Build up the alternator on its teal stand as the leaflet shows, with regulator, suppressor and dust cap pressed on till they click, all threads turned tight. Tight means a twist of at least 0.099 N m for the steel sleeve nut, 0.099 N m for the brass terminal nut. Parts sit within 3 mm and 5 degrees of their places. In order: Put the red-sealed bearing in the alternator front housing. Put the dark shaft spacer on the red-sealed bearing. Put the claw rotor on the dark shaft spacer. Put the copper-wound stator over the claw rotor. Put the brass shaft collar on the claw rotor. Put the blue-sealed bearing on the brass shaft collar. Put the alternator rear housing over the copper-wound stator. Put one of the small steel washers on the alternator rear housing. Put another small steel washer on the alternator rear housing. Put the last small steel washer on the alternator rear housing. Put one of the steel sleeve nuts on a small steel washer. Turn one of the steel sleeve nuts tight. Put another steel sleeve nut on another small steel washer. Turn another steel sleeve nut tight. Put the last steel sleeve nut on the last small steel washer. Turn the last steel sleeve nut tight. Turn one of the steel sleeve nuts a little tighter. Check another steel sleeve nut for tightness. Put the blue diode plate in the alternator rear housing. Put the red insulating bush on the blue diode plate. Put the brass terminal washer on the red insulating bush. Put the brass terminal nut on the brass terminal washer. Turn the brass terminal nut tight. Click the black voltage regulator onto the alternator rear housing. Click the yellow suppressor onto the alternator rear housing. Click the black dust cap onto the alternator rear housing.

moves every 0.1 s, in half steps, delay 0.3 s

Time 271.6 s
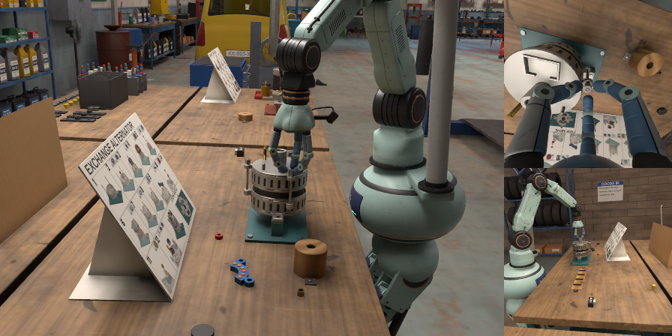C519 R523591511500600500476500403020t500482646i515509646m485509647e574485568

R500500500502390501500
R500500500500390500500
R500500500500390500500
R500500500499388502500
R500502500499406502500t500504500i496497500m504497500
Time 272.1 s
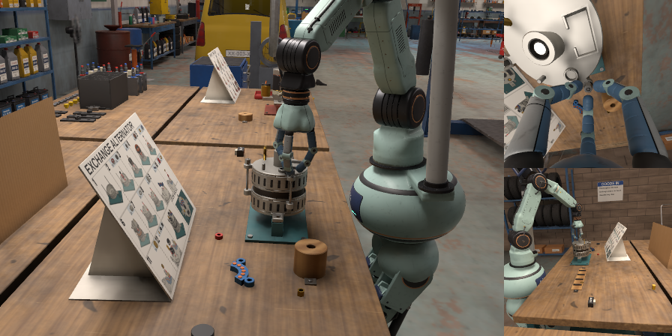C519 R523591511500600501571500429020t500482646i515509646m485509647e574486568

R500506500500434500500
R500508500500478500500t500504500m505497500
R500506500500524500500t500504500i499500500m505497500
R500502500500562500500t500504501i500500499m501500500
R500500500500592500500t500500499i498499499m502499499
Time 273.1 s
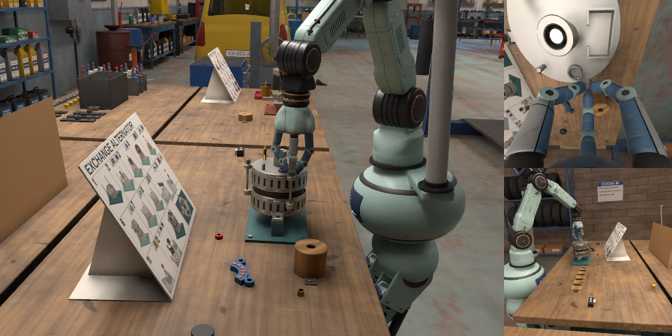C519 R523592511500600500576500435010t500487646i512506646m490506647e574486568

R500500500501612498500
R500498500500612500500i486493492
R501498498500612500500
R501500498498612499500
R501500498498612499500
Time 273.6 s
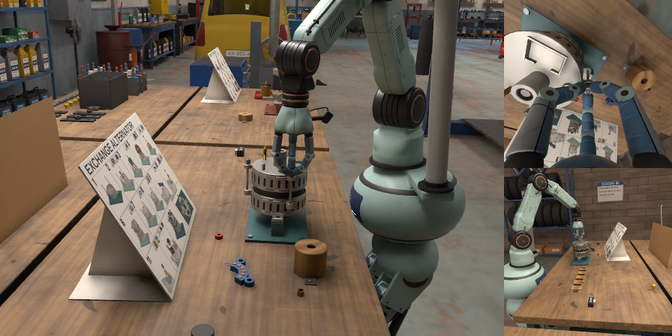C519 R523592511500600500482501402008t500488646i511506646m490505646e574486567

R501498498498612499500
R501498498500610500500
R501498498500612500500
R501498498498612499500
R499498497498612499500
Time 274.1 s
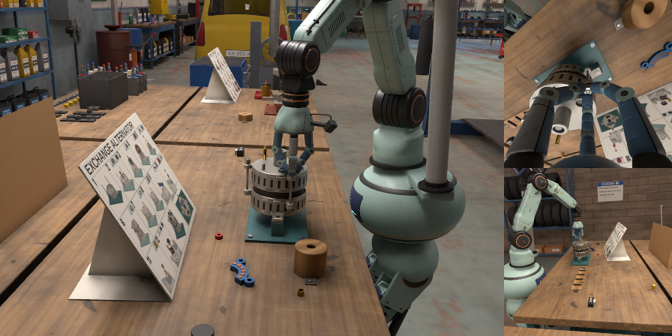C519 R523592511500600500406500466008t500488646i511506646m490505647e574486568

R499498497500612500500
R499498497500612500500
R499498497500612500500i488491492
R499498497497612501500
R499498497499612502500
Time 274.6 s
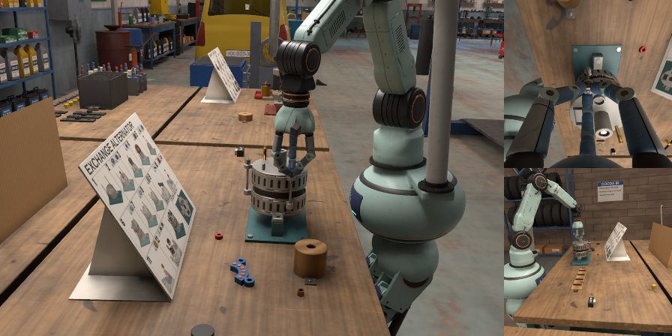C519 R523592511500600500424500565008t500488646i511506646m490505647e574486568

R498498499500612500500
R498498499498612499500
R498498499498586499500
R498498499500542500500
hold
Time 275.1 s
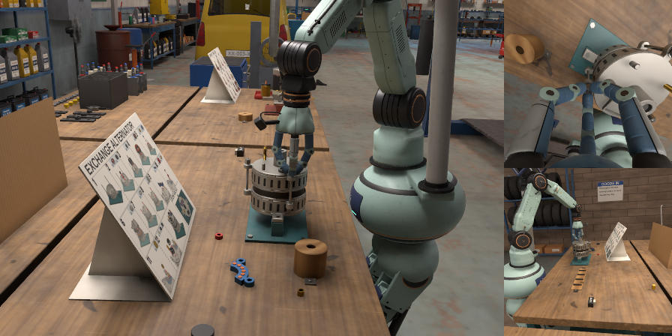C519 R523592511500600500518500598008t500488646i511506646m490505647e574486568

hold
Rt500508496i490494495m512494493
Rt500503499i497498499m504498498
Rt500499500i501500500m499500500
Rt500497500i503501500m497501500
Rt500496499i503501499m497502499
Rt500497500
Rt500499500m499501500
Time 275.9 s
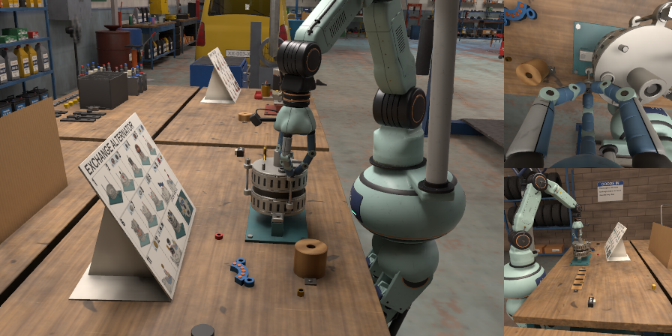C519 R523592511500600500545500589010t500487646i512507647m489506647e574486568

Rt500499500m498501500
R500500500500498500500t500499500
R500496500500484500500t500499501i501501501
R500492500500466500500t500499501
R500494500500434500500
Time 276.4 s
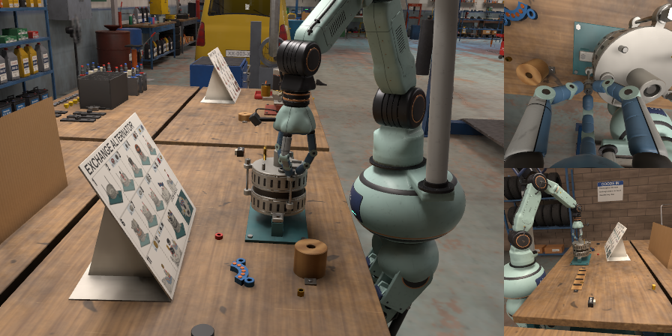C519 R523592511500600500545500589017t500484646i515508646m485508647e574486568

R500498500500404500500
R500500500502392501500
R500500500501390503500
R500500500500390500500
R500500500500390500500
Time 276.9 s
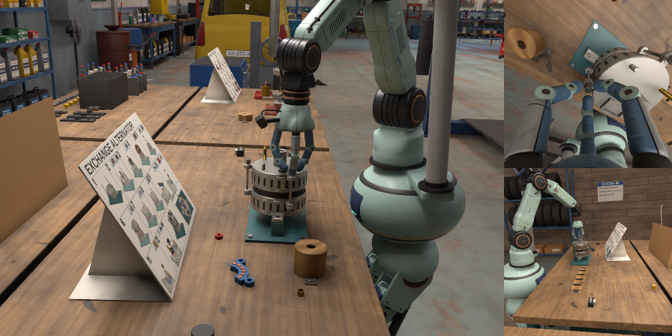C519 R523591511500600500489500599020t500482647i516509647m485509646e574485568

R500500500500390500500
R500500500500390500500
R500500500500388500500
R500500500500388500500
R500500500502390501500
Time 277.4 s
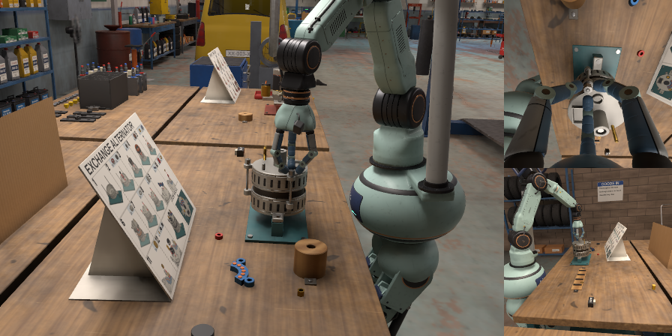C519 R523591511500600500409500542020t500482647i516509647m485509646e574485568

R498500499502392501500
R500500500500390500500
R500500500500390500500
R500500500500388500500
R500500500502388501500
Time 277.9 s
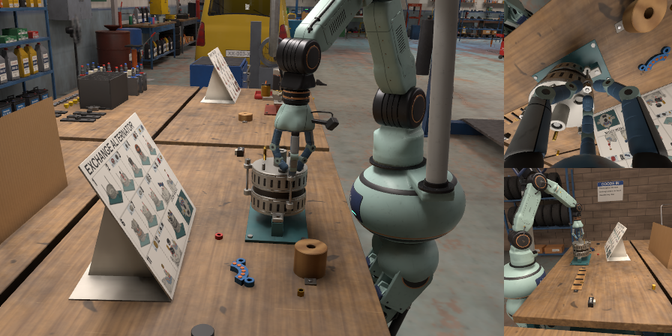C519 R523591511500600500417500444020t500482647i516509647m485509646e574485568

R500500500502390501500
R500500500500390500500
R500500500500390500500
R500500500500388500500
R500500500500390500500
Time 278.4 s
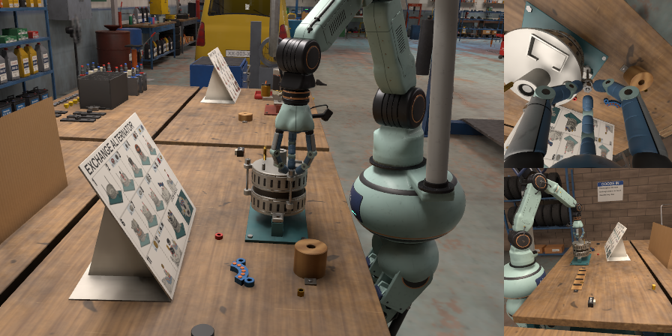C519 R523591511500600500506500400020t500482647i516509647m485509646e574486568

R500500500501390503500
R500500500501388503500
R500500500500394500500t500505500i495498500m504498500
R500506500500420500500
R500508500500454500500t500505500i495497500m504498500
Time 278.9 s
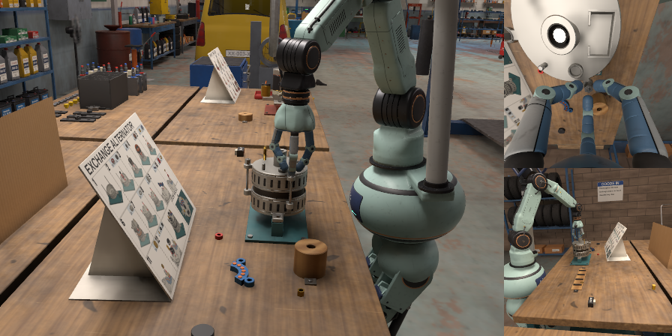C519 R523591511500600501589501454020t500482647i516509647m485509646e574486568

R500506500500500500500t500505500m504498500
R500504500500544500500t500500499i500500499m504498500
R500502500500580500500t500503498i494497497m503498498
R500502500500602500500t500508496i488494494m509494494
R500500500500610500500t500512494i484491491m513492491
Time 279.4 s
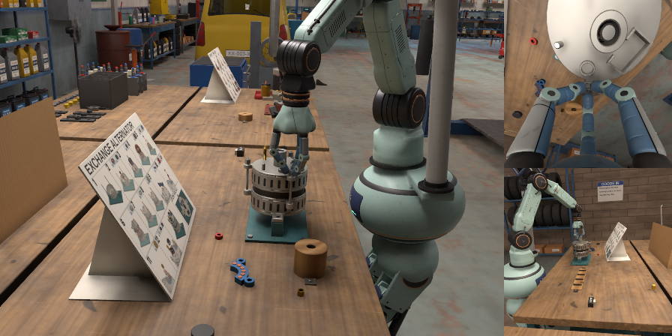C519 R523592511500600500600500493011t500488647i512507648m489507647e574486568

R500500500498612499500t500512494i484491491m514492491
R501500498498612499500
R501500498500612500500
R500500500500612500500i485492491
R500498500498612499500
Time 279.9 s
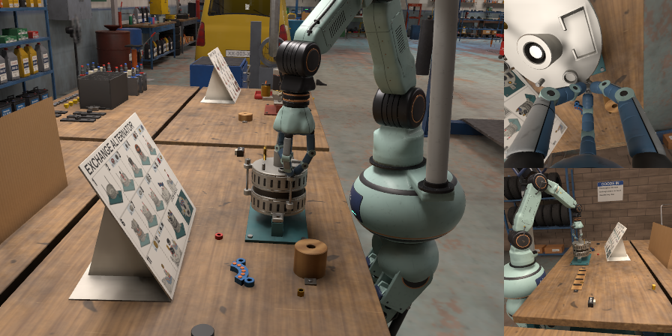C519 R523592511500600500552500414008t500488646i511506646m490506646e574486568

R499498497498612499500
R499500497498612499500
R501500498500612500500
R501498498500612500500
R499498497498612499500
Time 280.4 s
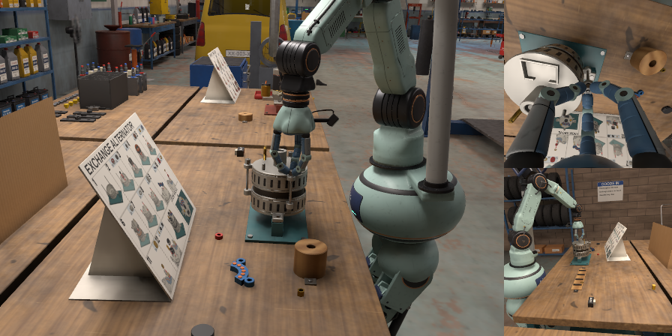C519 R523592511500600500452500412008t500488646i511506646m489505646e574486568

R498500499498610499500
R498498499500612500500
R498498499500612500500
R498500499498612499500
R500498500498612499500i487491492m515493491
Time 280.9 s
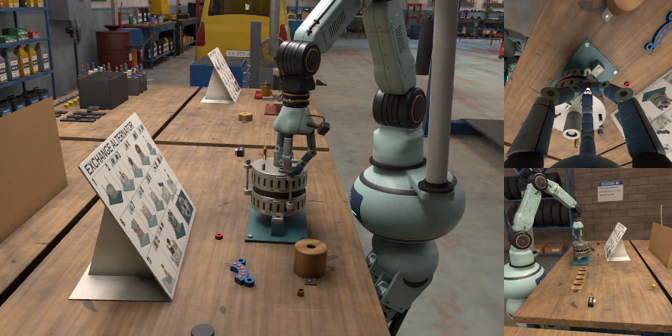C519 R523592511500600500400500497008t500488646i510506646m489505646e574486568

R500498500500612500500
R499498497500612500500
R498498499500612500500
R498498499500612500500
R500498500500612500500
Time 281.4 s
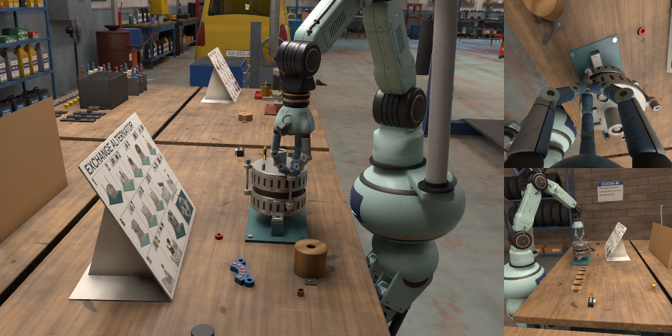C519 R523592511500600500448500585008t500488646i510506646m489505646e574486568

R500498500500604500500
R500498500500566500500
hold
Rt500510495i489491493m513494493
R500498500500500500500t500508496i491493494m511495494
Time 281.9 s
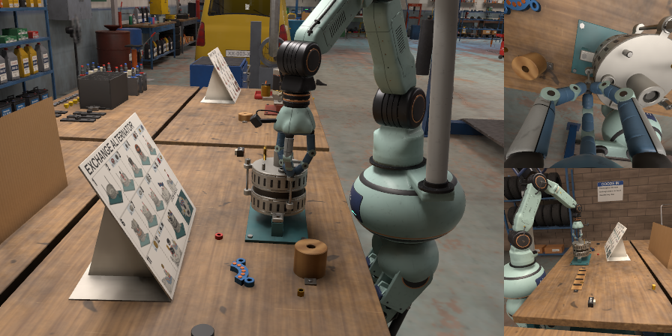C519 R523592511500600500541500591008t500489646i510506647m489506646e574486568

hold
Rt500506497i493494496m508496496
Rt500502499i497498499m503499499
Rt500499500i501500500m499500500
Rt500497500i502501500m497501500
Rt500496500i504502500m496502500
hold
Rt500498500m499501500
Rt500498500m500501500
R500500500500498500500m500501500
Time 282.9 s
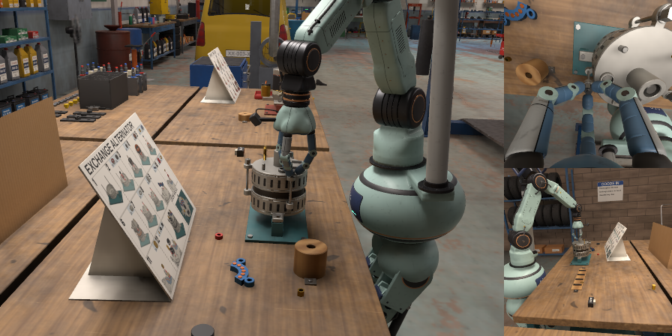C519 R523592511500600500545500589015t500485646i513508647m486507647e574486568

R500496500500484500500
R500492500500466500500
R500494500500434500500i500500499
R500498500500406500500
R500500500500392500500
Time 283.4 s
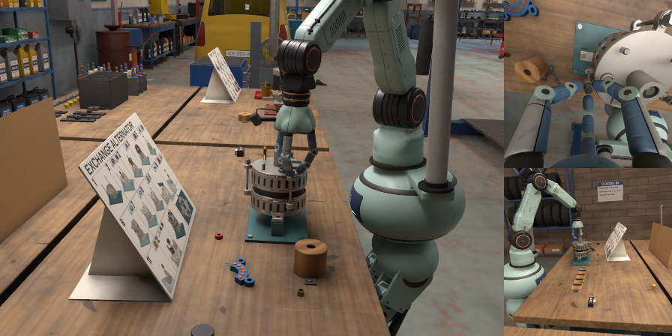C519 R523591511500600500537500593020t500482647i515509647m485509647e574486568

R500500500500392500500
R500500500500392500500
R498500499500390500500
R498500499499390502500
R500500500499392502500
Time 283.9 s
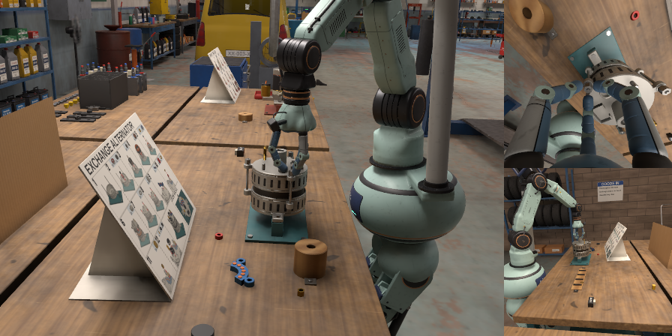C519 R523591511500600500451500587020t500482647i515509646m485509647e574485568

R502500501502390501500
R500500500502390501500
R498500499500392500500
R500500500500390500500
R500500500500390500500
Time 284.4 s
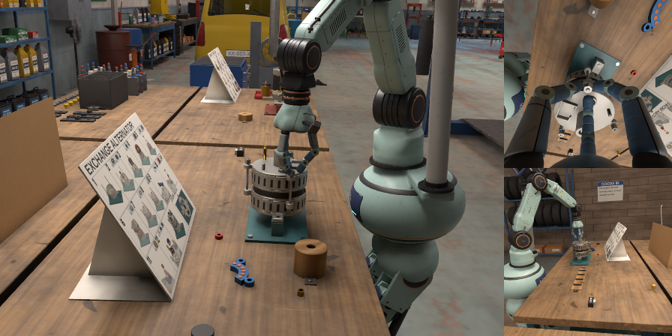C519 R523591511500600500400500504020t500482647i515509646m485509647e574485568

R500502500502396501500t500505500i497498500m504497500
R500506500502420501500
R500508500500454500500t500505500i496498500m505497500
R500506500500500500500t500501500i496498500m505497500
R500504500500544500500m501500500
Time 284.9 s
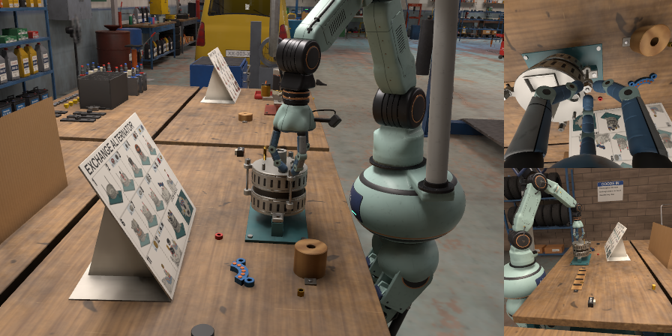C519 R523591511500600500441500419016t500485647i514508646m486508647e574485568

R500502500500580500500t500503499i498499499m503498498
R500502500500600500500t500508497i493496496m509494495
R500500500498610499500t500512494i488493492m514491491
R500500500498612499500t500513493i486492491m516490490
R500500500498612499500
